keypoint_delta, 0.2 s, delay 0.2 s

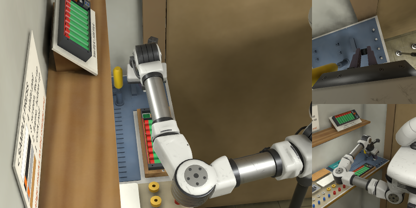R -30 969 1129, -3 86 51, 100 1 4, 19. Camera 1021, 0 68 73, 100 0 0

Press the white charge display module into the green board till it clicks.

R503495410499500498490499502
